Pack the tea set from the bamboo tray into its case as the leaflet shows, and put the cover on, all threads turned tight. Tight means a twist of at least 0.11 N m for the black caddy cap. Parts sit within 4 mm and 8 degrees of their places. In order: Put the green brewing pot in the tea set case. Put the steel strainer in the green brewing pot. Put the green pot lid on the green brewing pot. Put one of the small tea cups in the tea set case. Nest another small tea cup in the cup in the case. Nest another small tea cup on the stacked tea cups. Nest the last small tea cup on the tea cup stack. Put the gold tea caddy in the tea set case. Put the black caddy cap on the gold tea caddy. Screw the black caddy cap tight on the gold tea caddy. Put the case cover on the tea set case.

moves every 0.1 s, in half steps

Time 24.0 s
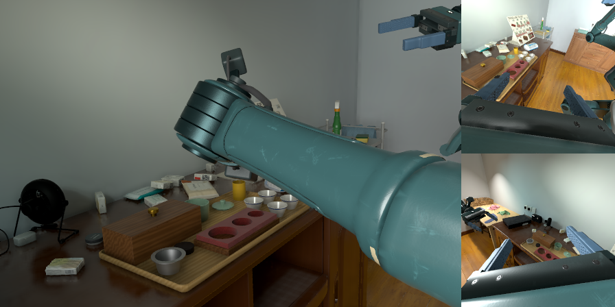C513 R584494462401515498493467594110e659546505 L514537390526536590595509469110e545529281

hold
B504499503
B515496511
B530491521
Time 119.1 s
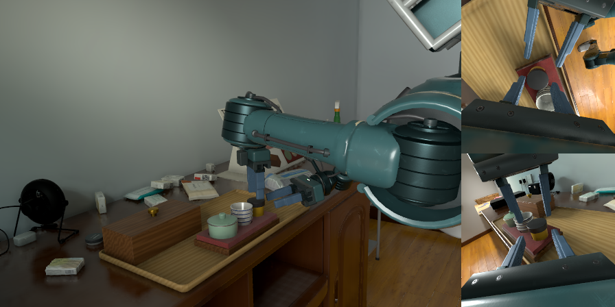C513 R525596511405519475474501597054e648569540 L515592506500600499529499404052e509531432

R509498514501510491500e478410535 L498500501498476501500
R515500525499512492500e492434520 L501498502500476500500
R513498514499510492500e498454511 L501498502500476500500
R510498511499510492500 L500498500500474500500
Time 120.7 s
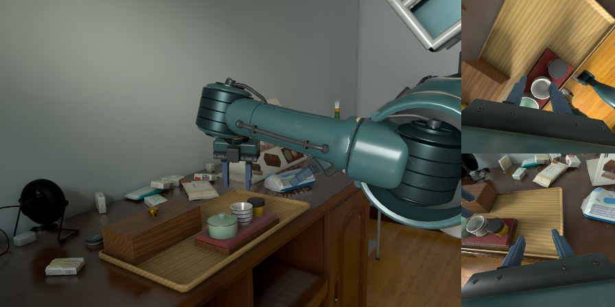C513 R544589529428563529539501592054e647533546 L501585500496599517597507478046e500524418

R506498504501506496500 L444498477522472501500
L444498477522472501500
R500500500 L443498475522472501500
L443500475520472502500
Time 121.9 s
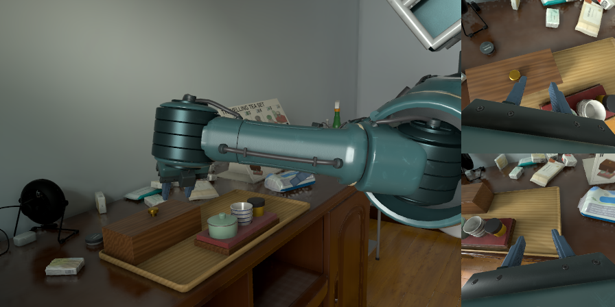C513 R544588529429564531540500592054e647532546 L463584484470580551590505544046e487527383

L445496476520474502500
L452500476518476502500
L464498483513482502500
L478498491509490501500
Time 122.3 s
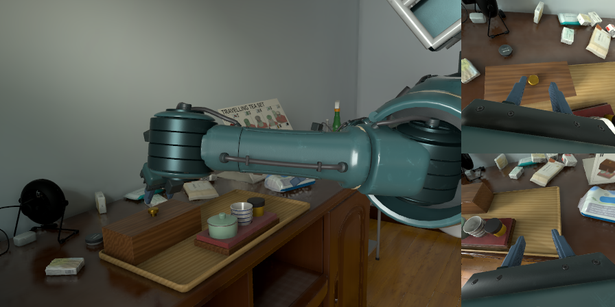C513 R544589529429564531540500592054e647532546 L454583480461574555582500558046e487529377

L488500496504494501500
hold
hold
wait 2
L491512505498500501500
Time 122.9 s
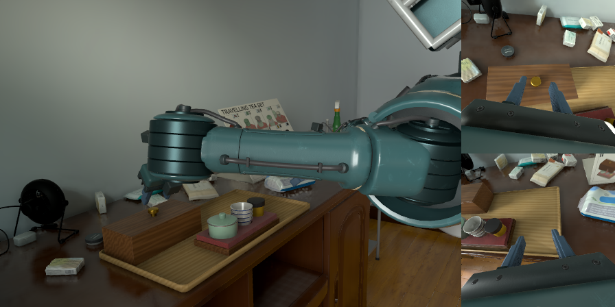C513 R544589529429564531540500592054e647532546 L453584480460573555581500559046e487530376

L485524512496500501500
L486534513
L489534512
L492532509
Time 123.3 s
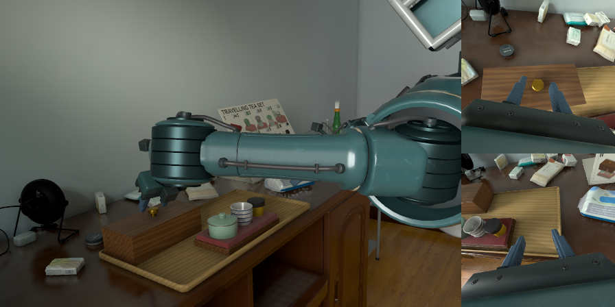C513 R544589529429564531540500592054e647532546 L451590482459574554581501559046e487533381

L496524506
L499512503
hold
hold
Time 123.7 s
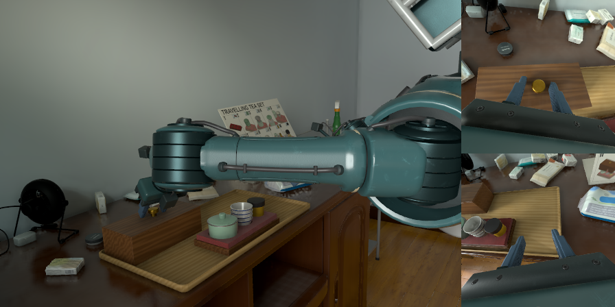C513 R544589529429564531540500592054e647532546 L450593483459574554581501559046e487535382

L500500500500500500469
hold
hold
hold
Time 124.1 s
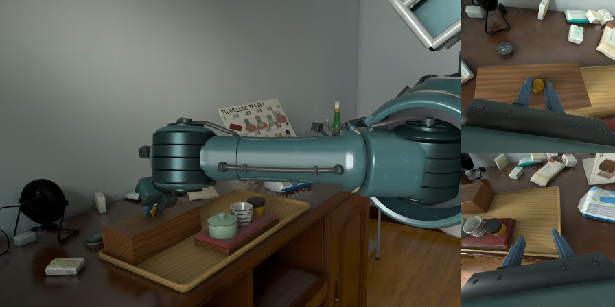C513 R544589529429564531540500592054e647532546 L450593483459574554581501559026e487535382

hold
hold
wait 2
L500480500
L500456500e501476497
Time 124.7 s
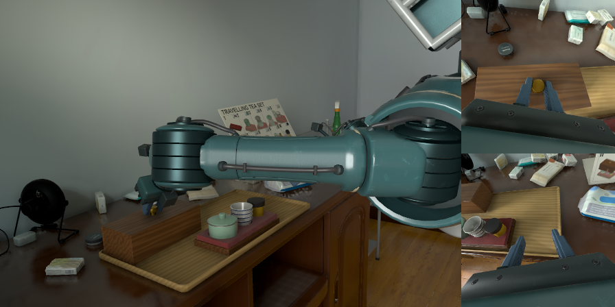C513 R544589529429564531540500592054e647532546 L450592483459574554581501559025e487534382

L501428502e503460497
L506414500
L522412503
L542420507
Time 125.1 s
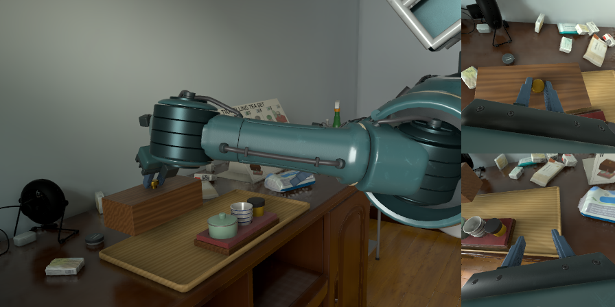C513 R544589529429564531540500592054e647532546 L453573484459574554580501559025e487526380

L570442512
L594464514
L605484517e507474514
L607494516e508476523
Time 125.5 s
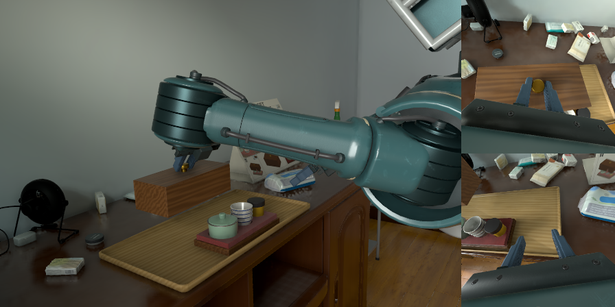C513 R544589529429564531540500592054e647532546 L473566487459573554580502560025e489519382

L607502516e507484532
L607502516e509484537
L598508515e510486541
L585516513
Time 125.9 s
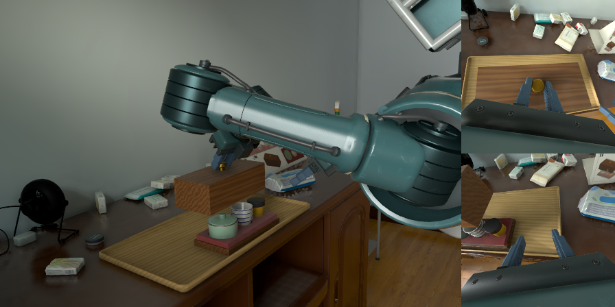C513 R544589529429564531540500592054e647532546 L493567490459573554580502560025e491516390

L560518509
L535516505499502498500
L515508501
hold
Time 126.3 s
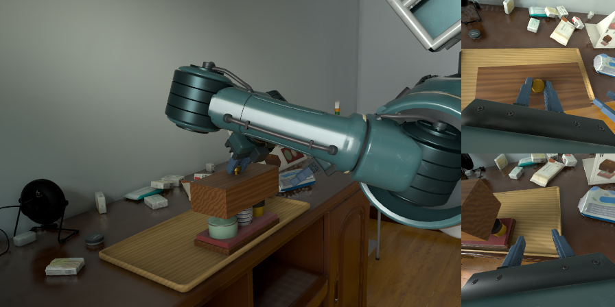C513 R544589529429564531540500592054e647532546 L502570491459574554581501559025e492516395

hold
L500500500
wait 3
L501510502500498500500
L499522504
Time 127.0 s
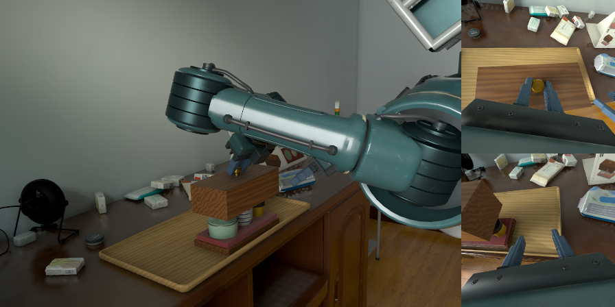C513 R544589529429564531540500592054e647532546 L502572491459574554580501560025e492517395

L499532504
L500536500
L500548500e497522510
L500554500e498524511
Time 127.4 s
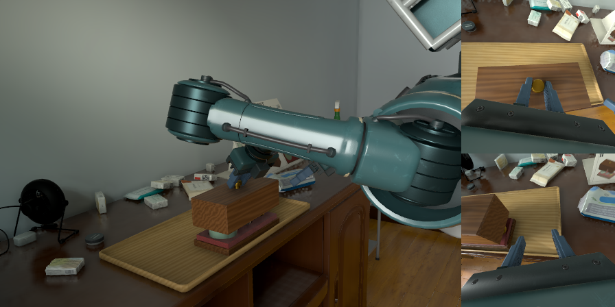C513 R544588529429564531540500592054e647532546 L501580492459574554580501560025e491521397

L500546500
L501532497
L502522499
L500518500
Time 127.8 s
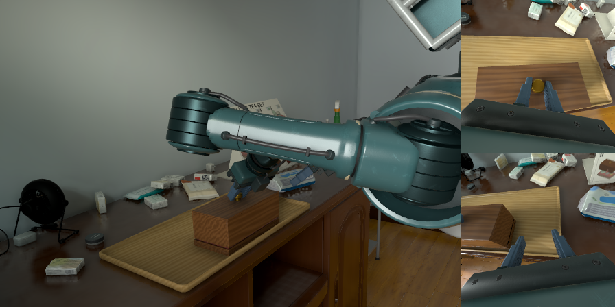C513 R544589529429564531540500592054e647532546 L502588491459574554580501560025e490526398

L500510500
hold
hold
L500504500500498500517
hold
